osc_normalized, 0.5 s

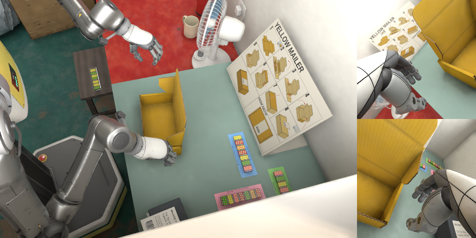R 406 -286 894, 0 1 -100, 90 -43 0, 46, tips 14 20 134, 25 82 136, 6 82 135, -11 82 131. L 533 74 922, 11 -9 -99, -78 61 -14, 40, tips 14 -23 134, 25 -79 135, 7 -79 135, -11 -79 131. Base. Camera 287 -607 1823, 24 40 -89, 89 -45 4

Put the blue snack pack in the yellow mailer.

[0.618, -0.430, -0.008, 0.002, -0.003, -0.015, 0.12, 0.000, 0.000, 0.000, 0.000, 0.000, 0.000, 0.000, 0.000, 0.000, 0.000, 0.000, 0.000, 0.002, -0.001, -0.001, 0.000, 0.000, 0.000, 0.23, 0.000, 0.000, 0.000, 0.000, 0.000, 0.000, 0.000, 0.000, 0.000, 0.000, 0.000, 0.000, 0.000, 0.000, 0.000]
